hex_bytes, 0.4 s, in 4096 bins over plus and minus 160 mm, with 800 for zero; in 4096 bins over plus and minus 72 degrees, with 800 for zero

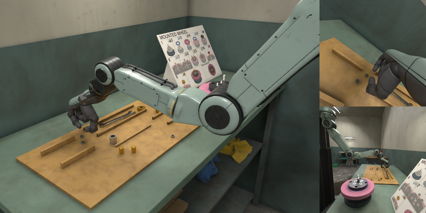R -255 459 833, -2 100 2, -79 -3 61, 12, tips 22 35 128, 24 78 131, 8 53 89, -13 48 79. Base. Camera 493, 0 41 91, 100 0 0

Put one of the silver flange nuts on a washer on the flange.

80980B810800800800E5F800800800800800800800800800800800800800800800
